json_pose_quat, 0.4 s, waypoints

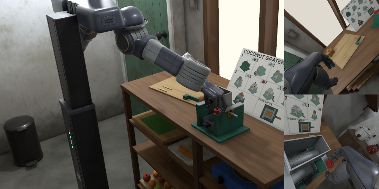R 380 -322 146, 1 0 -100, 52 -85 1, 36, tips 16 23 125, 25 74 126, 6 74 126, -10 40 66, -22 39 60. L 306 334 305, 0 -1 -100, -98 20 0, 33, tips 15 -23 124, 23 -71 126, 7 -71 126, -10 -41 66, -21 -39 60. Base. Camera -479 -1396 870, 40 82 -42, 87 -48 -10
{"right": {"position": [0.380, -0.322, 0.146], "rotation": [0.002, 0.962, 0.273, 0.005], "gripper": 0.036, "thumb": [0.016, 0.023, 0.125], "index": [0.025, 0.074, 0.126], "middle": [0.006, 0.074, 0.126], "ring": [-0.010, 0.040, 0.066], "little": [-0.022, 0.039, 0.060]}, "left": {"position": [0.306, 0.334, 0.305], "rotation": [0.002, 0.631, -0.776, 0.002], "gripper": 0.033, "thumb": [0.015, -0.023, 0.124], "index": [0.023, -0.071, 0.126], "middle": [0.007, -0.071, 0.126], "ring": [-0.010, -0.041, 0.066], "little": [-0.021, -0.039, 0.060]}, "base": [0.000, 0.000, 0.000]}

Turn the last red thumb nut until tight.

{"right": {"position": [0.409, -0.332, 0.146], "rotation": [0.000, 0.963, 0.270, 0.001], "gripper": 0.032, "thumb": [0.015, 0.023, 0.125], "index": [0.024, 0.070, 0.125], "middle": [0.006, 0.071, 0.125], "ring": [-0.010, 0.040, 0.067], "little": [-0.021, 0.039, 0.060]}, "left": {"position": [0.301, 0.332, 0.308], "rotation": [-0.001, 0.631, -0.776, 0.002], "middle": [0.007, -0.070, 0.126], "ring": [-0.010, -0.041, 0.065]}, "base": [-0.001, 0.000, -0.001]}
